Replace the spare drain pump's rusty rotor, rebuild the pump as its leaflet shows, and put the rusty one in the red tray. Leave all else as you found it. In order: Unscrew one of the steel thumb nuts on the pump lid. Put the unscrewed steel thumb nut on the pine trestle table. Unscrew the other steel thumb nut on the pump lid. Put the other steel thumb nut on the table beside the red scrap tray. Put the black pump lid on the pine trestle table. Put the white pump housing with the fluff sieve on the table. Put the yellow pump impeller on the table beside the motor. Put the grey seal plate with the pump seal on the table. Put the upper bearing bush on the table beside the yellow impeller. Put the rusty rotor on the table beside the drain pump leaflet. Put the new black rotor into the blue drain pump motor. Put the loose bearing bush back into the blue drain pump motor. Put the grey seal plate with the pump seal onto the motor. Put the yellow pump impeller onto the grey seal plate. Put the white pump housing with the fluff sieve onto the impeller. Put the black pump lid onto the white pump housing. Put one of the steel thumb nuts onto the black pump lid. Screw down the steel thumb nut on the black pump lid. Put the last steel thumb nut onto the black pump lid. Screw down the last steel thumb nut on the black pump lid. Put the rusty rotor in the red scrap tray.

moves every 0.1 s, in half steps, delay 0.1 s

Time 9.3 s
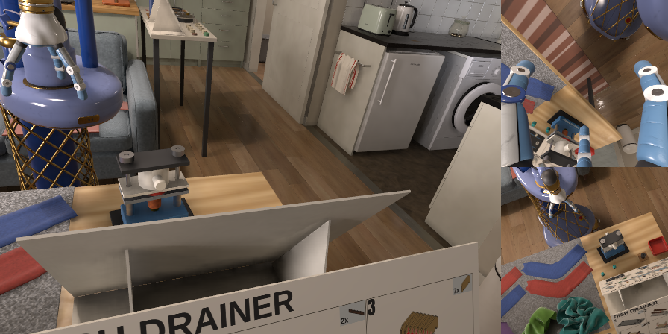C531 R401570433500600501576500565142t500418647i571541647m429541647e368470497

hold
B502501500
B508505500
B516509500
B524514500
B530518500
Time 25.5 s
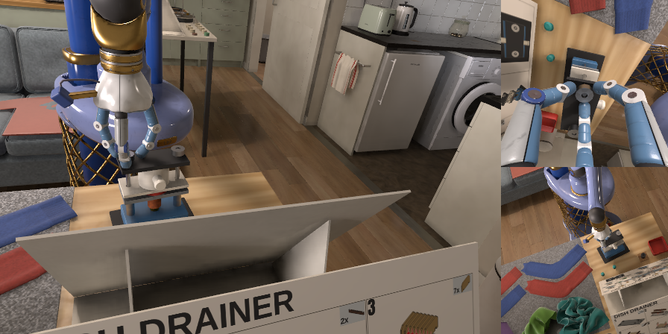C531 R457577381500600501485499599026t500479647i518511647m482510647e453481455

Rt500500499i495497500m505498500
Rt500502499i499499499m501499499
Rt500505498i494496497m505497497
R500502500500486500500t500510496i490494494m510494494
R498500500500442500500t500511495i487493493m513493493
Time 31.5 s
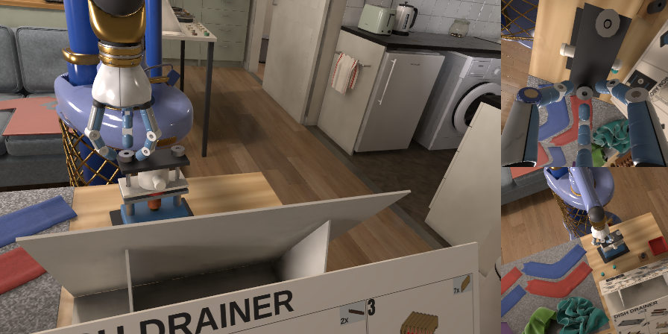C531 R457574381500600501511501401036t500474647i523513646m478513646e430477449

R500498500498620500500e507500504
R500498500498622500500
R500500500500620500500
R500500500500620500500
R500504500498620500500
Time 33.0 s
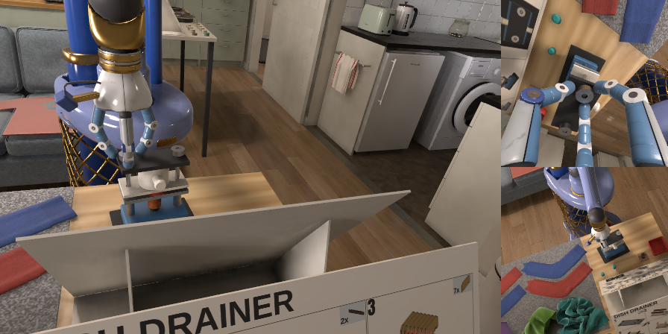C531 R457577381501600501473499596033t500476647i521512647m479512647e444479453

R504496499499528502500t500506500i495497500m504497500e566516517
R500496498498512500500i495497500m504497500
R496498499500504500500t500506500i495497500m504497500
Rt500501499i499500499m505498500
Ri500500499m505498500
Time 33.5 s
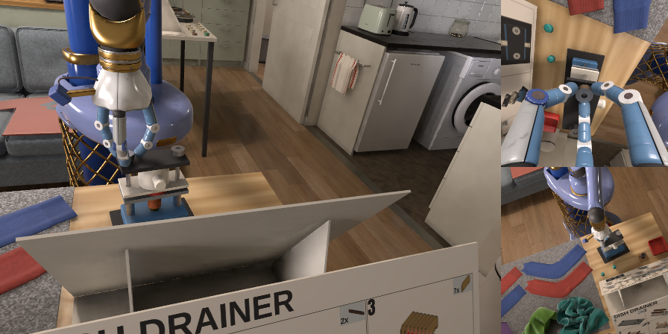C531 R457576381500600501486499599022t500481648i517510648m484509647e452481455

Rm505497500
R500500500500492500500t500506498i493496498m503498498
R500500500500450500500t500510497i489494496m507496496
R498500500500406500500t500510497i489493495m508496495
R498500500500384500500t500509497i490492495m510496495
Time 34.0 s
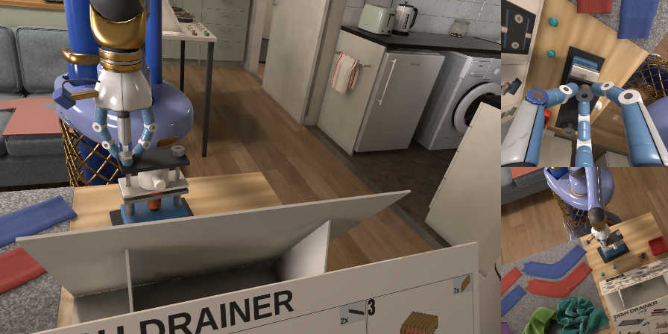C531 R457577381500600501462499593020t500482647i515510647m485508647e452480455

R500500500500380500500t500510496i490491494m512496494
R500500500500380500500t500511495i488490493m513495493
R500500500502378500500m513495493
R500500500502378500500
R500500500500378500500
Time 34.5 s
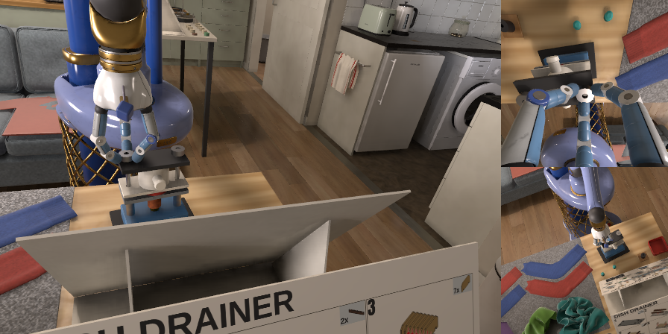C531 R457577381500600501400500496019t500483647i515510647m485508646e444479453

R500500500500380500500
R500500500502380500500
R502500500502378500500
R502500500502378500500
R502500500502378500500
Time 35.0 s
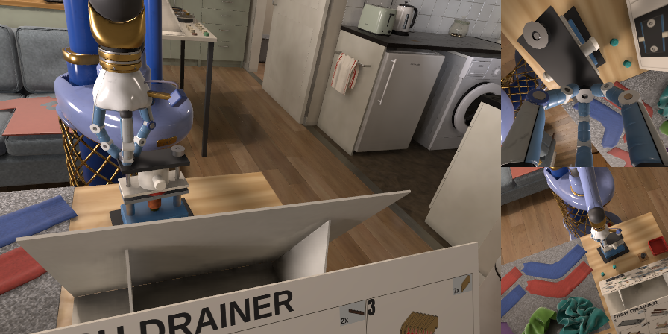C531 R457576381500600501450500414019t500483646i515510647m484508646e440478452

R502500500502380500500i489488493m514495493
R502500500500380500500
R502500501500378500500
R502500501502380500500
R502500501502378500500
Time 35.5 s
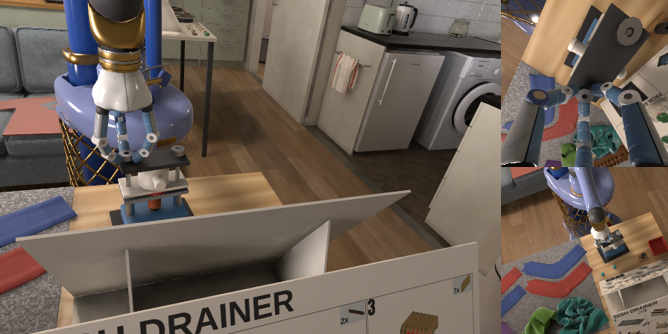C531 R457576381500600500556500417019t500483646i515510647m484508646e436478451

R502500501502380500500t500510496m515496493
R502500501500378500500
R502500501500378500500
R501500504502380500500
R501502504502380500500
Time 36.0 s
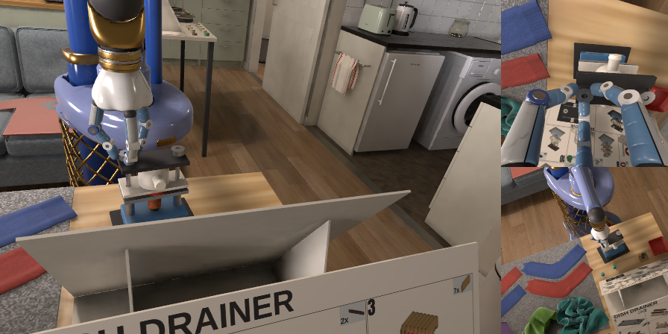C531 R457576381500600501597500525019t500482647i515509647m485508646e431478449

R500502502500380500500
R500500502500378500500
R500502502502378500500
R499502502502380500500
R499502502500386500500
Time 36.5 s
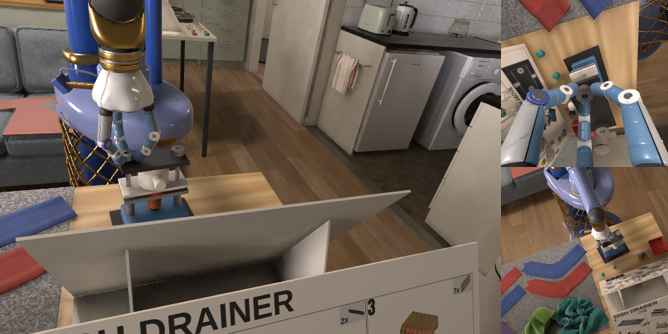C531 R457576381500600501521499598019t500482647i516509647m486508646e427478447

R499502502500408500500
R498502500500432500500
R498504500502448500500e472506486
R499506502502450500500e437518470
R498504500502456500500e419526462
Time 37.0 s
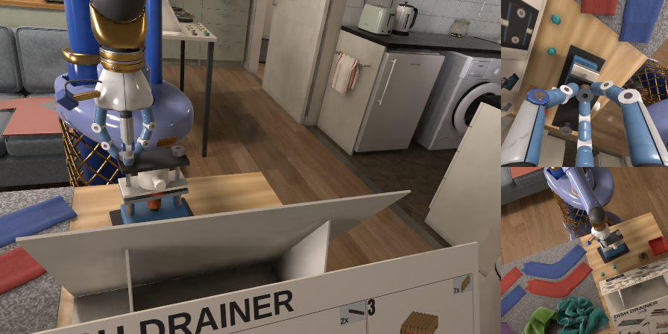C531 R457576381500600501456499590019t500482647i517508647m486508646e419480444

R500502500500476500500
Re479510489
hold
Ri486491493m511495494
Rt500507497i491494496m508497496
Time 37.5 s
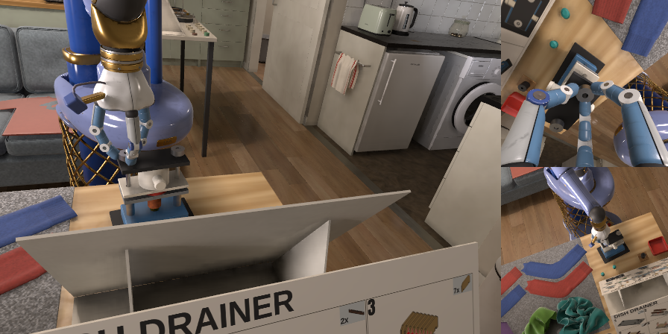C531 R457576381499600500447499585019t500482647i517509647m487509646e412482441

R498502500502504500500t500502499i498498499m502499499
R498502500502520500500t500499500i501500500m500501500e491504496
R498502500500562500500t500499500i501500500m499501500
R498500500500602500500t500498500i502501500m498501500
R500494500500620500500t500498500i502502500m498501500
R500490500498622500500t500494499i505504500m494503500
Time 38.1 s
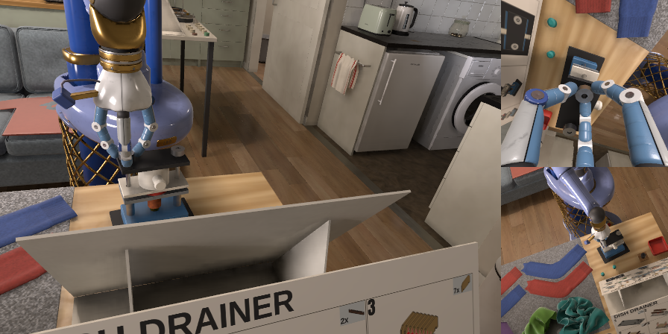C531 R457576381500600501484499599024t500479647i519509647m485510646e414482442

R500490500498622500500t500494499m493503500
R500492500500620500500i503503499
R500494498500620500500
R500496498500620500500
R500498500500618500500
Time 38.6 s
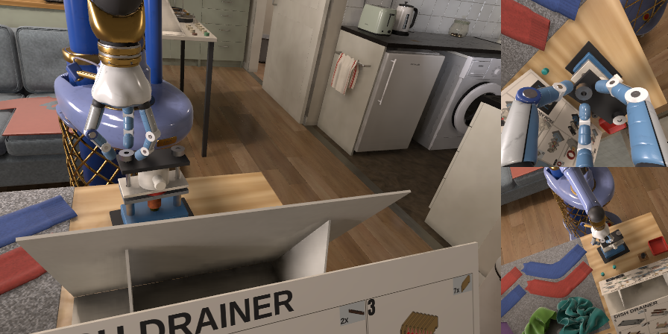C531 R457574381500600501583499556037t500473646i523513646m478513646e421479446

R500498500500618500500t500501500
R500500500500620502500
R500500500500620500500
R500500500500620500500
R500498500500618500500
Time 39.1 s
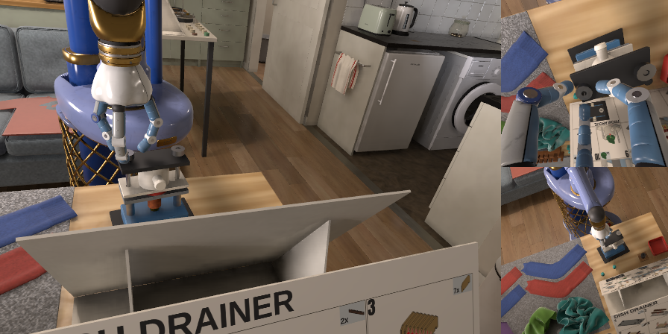C531 R457574381500600501587500451037t500474646i523513646m477513646e426478448

R500498500500620500500
R500500500498620500500
R498500500498620500500
R500500500500620500500
R500498502500620500500e509500502
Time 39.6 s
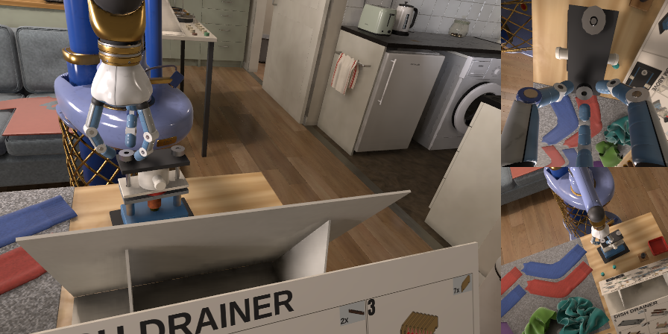C531 R457574381500600500484500401037t500474646i523513646m477513646e432477450

R500500500500620500500
R498500500500620500500
R500500500500620500500
R500502500498620500500
R500506500498620500500t500502500i498499500m501499500
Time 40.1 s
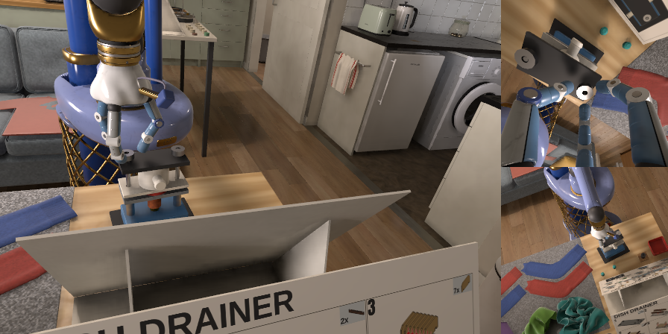C531 R457574381500600501408501460037t500474646i523513646m477513646e434477451

R500508500500620500500t500503499i496498499m503498499
R500508500500620500500t500500501i500500501m499500500
R500506500499620502500t500501500i499500500m501500500
R500506500499612502500t500504499i495497499m505497499
R500504500500582500500t500501500i500499500m499501501
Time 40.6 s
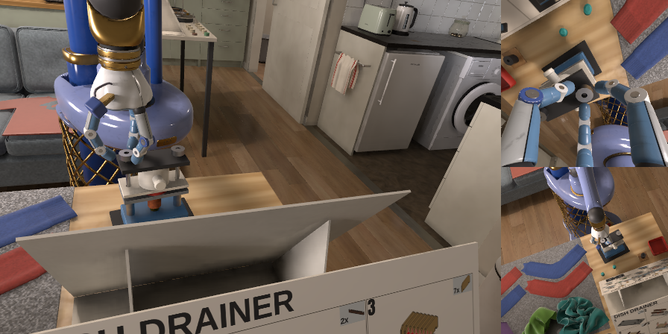C531 R457576381500600501424499565034t500475647i522513646m478513646e439478452

R500500500500558500500m500500501
R500500500500546500500t500498501i502501501m498501501
R500500502500544500500e542508510
R498500500500542500500t500502500i498500500m502499500e577516518
R504496499498528500500t500505500i496498500m504497500e566514517
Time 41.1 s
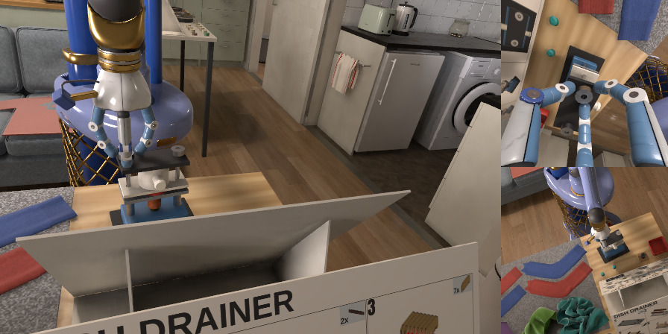C531 R457577381500600501473499596032t500476647i521512647m479512647e444479453

R501496498498514500500t500505500i496498500
Rt500505500i496497500m504497500
Rt500505500i495497500m505498500
Rt500500499i500499500m505498500
Rt500502499i498499499m501499499
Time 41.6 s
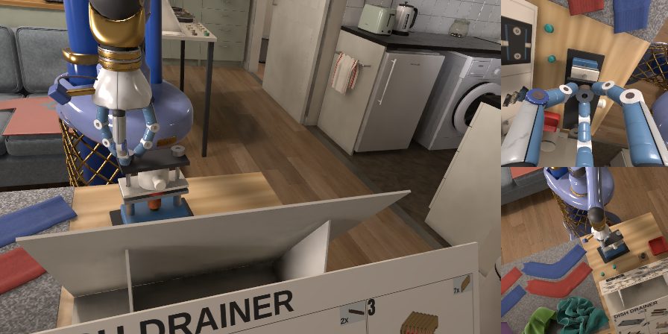C531 R457576381500600501486499599022t500482647i517510647m484509647e453480455

R500500500500494500500t500506498i493496497m505497497
R500500500500456500500t500509497i489494495m508495495
R500500500500410500500i490494495
R500500502500386500500t500508496i491493495m509495495
R500500502500380500500t500509496i490492495m511495495
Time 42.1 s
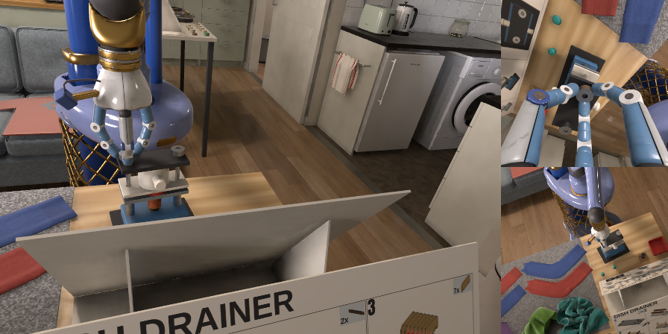C531 R457576381500600501445500584020t500482647i516511647m484508646e449479454

R500500500502380500500t500510496i489491494m512494495
R500500500502378500500t500510495i488491493m512494494
R500500500500380500500
R500500500500380500500m512493494
R500500500500380500500t500510496
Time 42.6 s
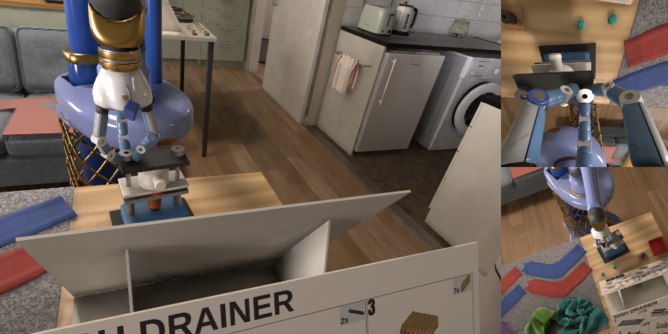C531 R457576381500600501400500498020t500483646i516510646m485509646e445478453

R500500500500380500500
R500500500502380500500
R500500500502380500500
R500500500502380500500
R500500500500380500500i489490494
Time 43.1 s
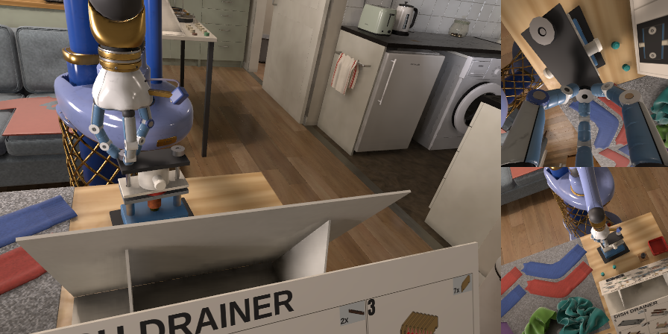C531 R457576381500600501457501410020t500483647i516510646m485508646e440478452

R500500500500380500500
R500500502502378500500
R500500500502378500500
R502500500502378500500
R500500502500380500500
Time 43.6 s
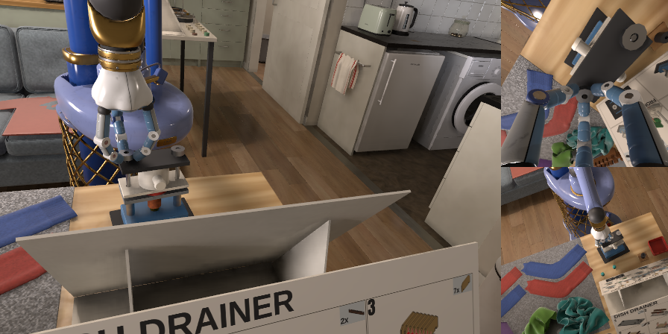C531 R457576381500600501571501430020t500483647i516510646m484508646e435478450

R500502502500380500500
R500502502500380500500
R500502500502380500500
R500500500502380500500
R500502502502380500500
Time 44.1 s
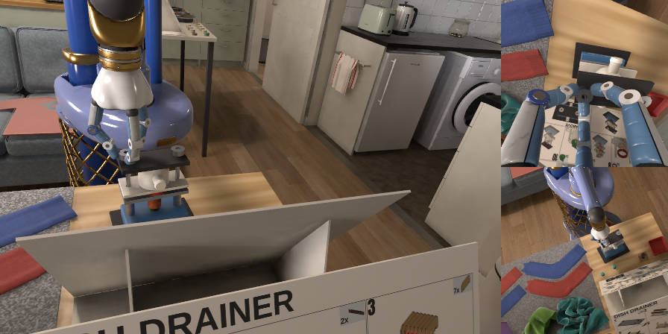C531 R457576381500600501594500533020t500482647i516510646m484508646e431478449

R500502502500380500500
R500502502500380500500
R500502500500378500500
R500502500502382500500i490491494
R500502500502406500500
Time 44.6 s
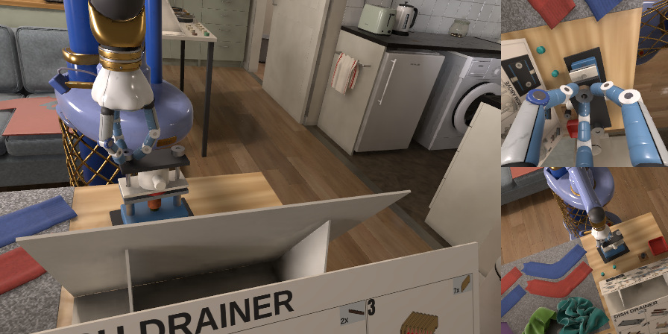C531 R457576381500600501522499597020t500482647i516509646m485508646e427478448

R500502500500434500500
R500504502500446500500e475506490
R500506502502450500500e438518472
R500504500502456500500e419528462
R500502500500474500500e442522473
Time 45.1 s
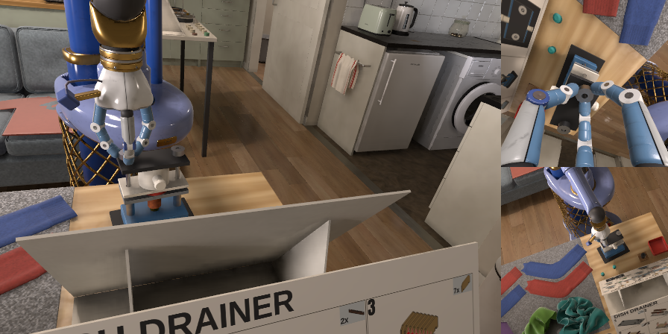C531 R457576381499600501457499590020t500482647i517509646m486509646e420480444

hold
hold
R500500500i488492494m509492495
R500490500e492502500
R505476505500510500500e491500504
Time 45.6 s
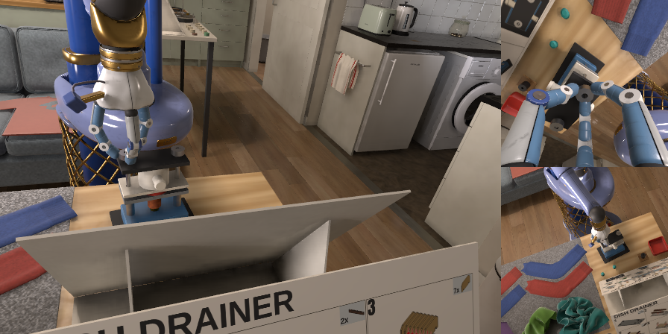C531 R457575381500600501447499585020t500482647i517509646m486509646e412482441

R526468521500538500500t500508497i491494496m505494497e511488518
R549468540500568500500t500508496m506494496
R566478552500592500500t500509496
R571488557500602500500t500510495i490493495m508493495
R574500558500606500500t500511495i488493494m510493494
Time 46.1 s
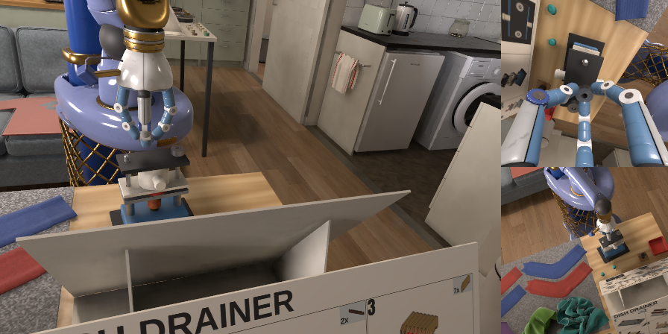C531 R466569388500600500489500599020t500482647i517509647m485508646e418479447

R574506560500608498500i488492494m510492494
R574514560500608498500
R574520560500608498500
R574530558502608500500
R574538558502606500500
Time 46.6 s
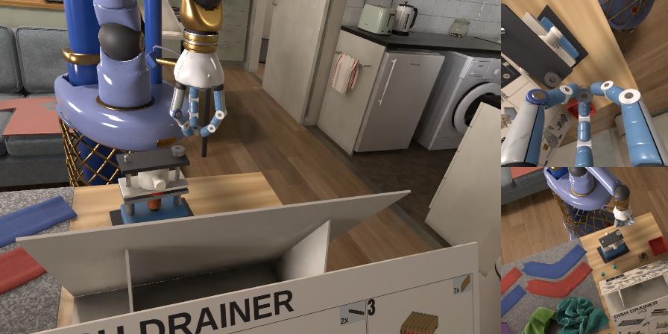C531 R488572406500600500583500556020t500482647i516509647m485508646e432476453

R574552560500606498500
R572564559500604498500
R564578552500594498500
R556592542500580498500
R541604533500562498500
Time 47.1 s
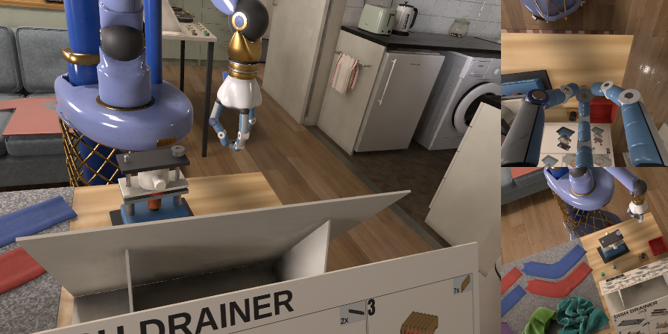C531 R506590421500600501595501468020t500482647i516509647m485508646e448481450

R526606522500542498500
R513592511500522498500
R505572505500508498500
R498548500
R498528499
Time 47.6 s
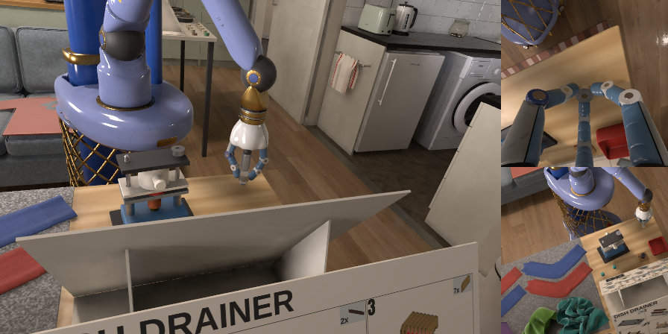C531 R512612426500600501583501444020t500482647i516509647m485508646e460489445

R500512500
R500504500t500508497i492494496m505494497
Rt500509496i491493495m507493496
Rt500510496i490493495m509493496
Rt500508497i492494496m507494497
Rt500503499i497498499m502498499
R500502500t500499500i501500500m499500500
Rt500499500i501501500m499501500
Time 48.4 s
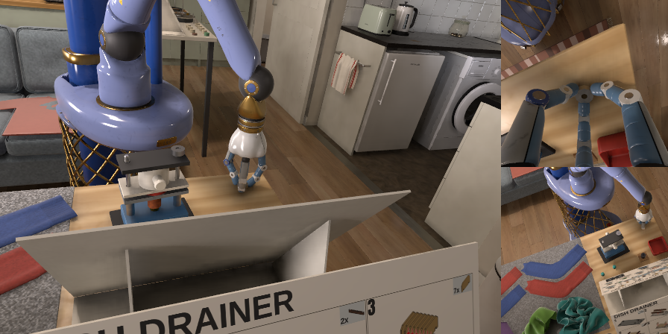C531 R511615426500600501583500444022t500481647i517510647m484508646e461491443

Rt500498500i502501500m498501500
Rt500497500i502501500m498501500
Rt500494500i504502500m496502500
Rt500494500i505503500m496502500
Rt500494500i505503500m496503500
Rt500496500
Ri503502500m498502500
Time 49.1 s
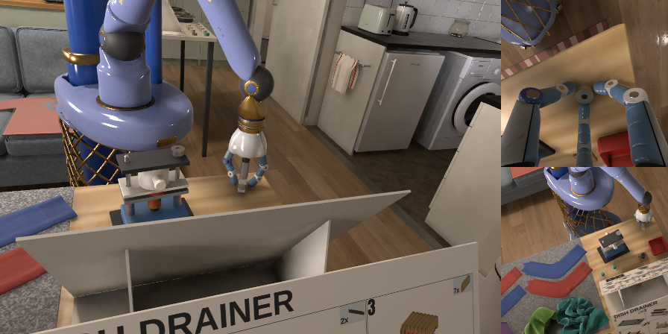C531 R511616426500600501583500444032t500476646i521512646m480511646e461491443

R500498500t500499501i500500501
R500494500t500502499i497498499m504498499
R500478500t500507498i491495497m509495497
R498460499500506500500t500501500i499500500m499501500
R489432490500530500500t500498501i502501501m496502501
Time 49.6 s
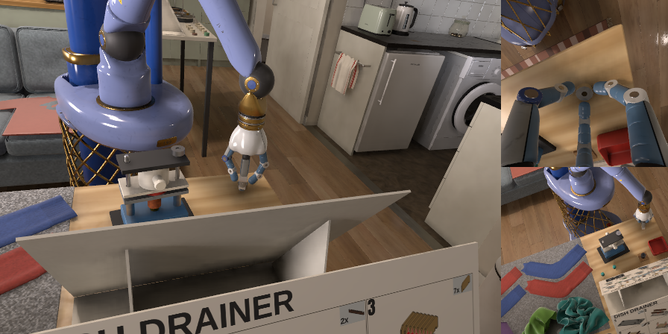C531 R511611425500600501582500443026t500478645i518510645m483510645e459489445

R481412482500558500500
R473412474500586500500
R470424468500602502500
R467436465502612501500
R464444463500612500500
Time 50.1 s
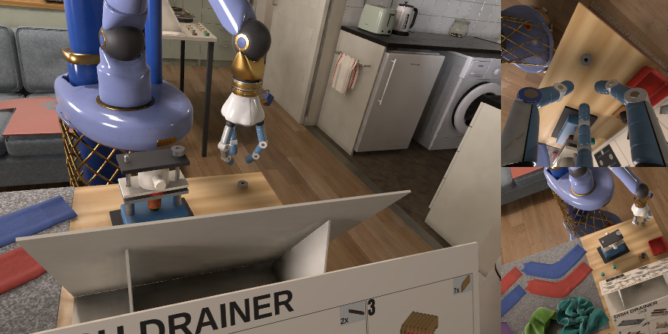C531 R505592419500600500528500404035t500474646i522512646m478513646e451481454

R464450463500612500500
R465454465500612502500
R465458465500612502500
R465460465500612500500
R463464466500610500500e485492506
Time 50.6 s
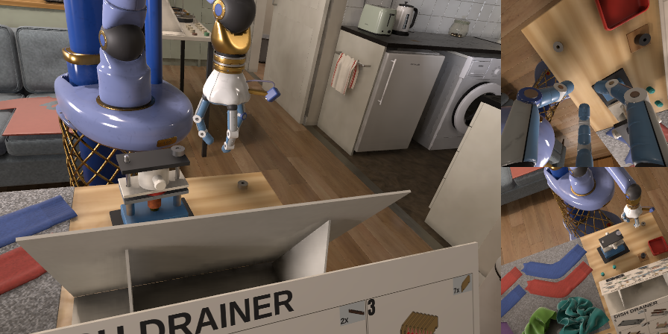C531 R496579410500600501431501427035t500474646i522512646m478513646e447477460

R465464465500612502500
R465468465500612502500
R465472465499612502500
R465474467498610500500
R465476467500608500500
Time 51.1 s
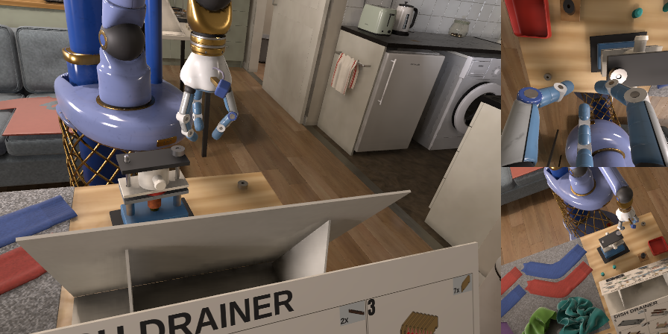C531 R486571401500600501403500522035t500474646i522512646m478513646e444475461

R473482474500584500500
R484492483500554502500
R488494486499542502500
R486496487500540502500
R485498489500540500500e515504504
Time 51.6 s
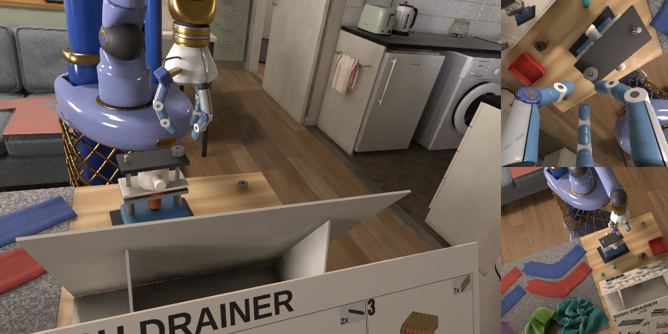C531 R481567395500600501435499576035t500474646i522512646m478513646e444475461

R486502487500542500500e547510517
R486508487500546500500e576520525
R491508488498536500500e571522522
R494504493498518500500e538512513
hold
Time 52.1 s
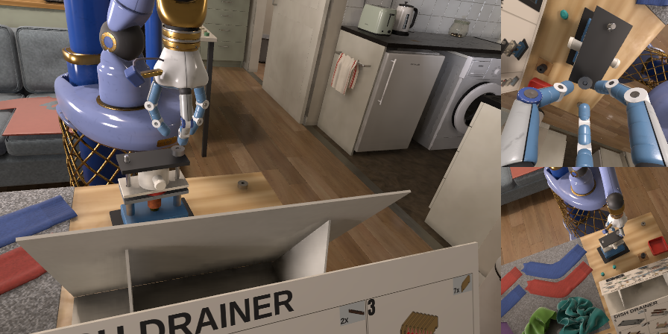C531 R478569392500600501465499594035t500474646i522512646m478513646e457479465

hold
hold
R498508500
R498518500500500502500e514508499
R500528500e526514498
